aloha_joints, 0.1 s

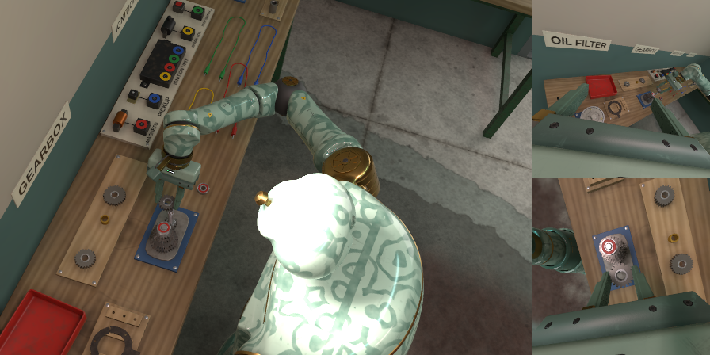R joints 68 47 -65 114 -125 100 -65, 424 -142 124, -3 35 -93, 100 10 1, 36. L joints -25 55 85 142 -94 96 -17, 295 353 372, 73 -49 -47, -44 -87 24, 110. Torso joints 353. Base. Camera 94 458 1378, 10 -52 -85, -91 -40 14
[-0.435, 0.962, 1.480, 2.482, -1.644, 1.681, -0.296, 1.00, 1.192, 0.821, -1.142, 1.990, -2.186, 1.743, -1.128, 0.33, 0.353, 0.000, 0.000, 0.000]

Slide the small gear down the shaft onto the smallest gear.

[-0.435, 0.962, 1.479, 2.482, -1.644, 1.680, -0.294, 1.00, 1.184, 0.816, -1.149, 2.011, -2.174, 1.741, -1.146, 0.00, 0.353, 0.000, 0.000, 0.000]
